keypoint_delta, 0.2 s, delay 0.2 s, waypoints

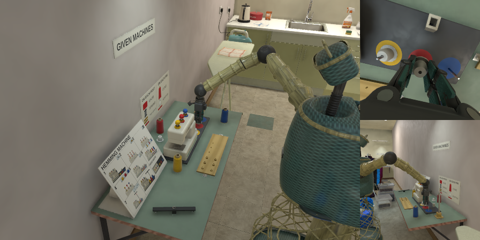R 155 1117 1777, 0 100 0, 36 0 93, 30. Base. Camera 1933, 1 54 84, 100 -2 0

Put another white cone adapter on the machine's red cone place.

R500503500510499528489500472
